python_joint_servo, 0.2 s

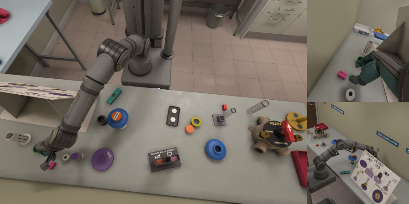R joints 9 48 -17 67 -36 45 120, 606 -299 66, 45 -14 -88, -30 -96 0, 17, tips 13 18 104, 13 60 105, 6 37 62. Torso joints 499. Base. Camera 596 114 680, -42 -2 -91, -10 99 3
arm.servo_j([0.162, 0.841, -0.291, 1.176, -0.629, 0.786, 2.099])
arm.gripper.move(0.017)
arm.move_thumb(0.013, 0.018, 0.104)
arm.move_index(0.013, 0.060, 0.105)
arm.move_middle(0.006, 0.037, 0.062)
torso.move(0.499)
base.move(0.000, 0.000, 0.000)

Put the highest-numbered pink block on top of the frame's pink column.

arm.servo_j([0.160, 0.876, -0.300, 1.155, -0.628, 0.780, 2.127])
arm.move_thumb(0.013, 0.019, 0.104)
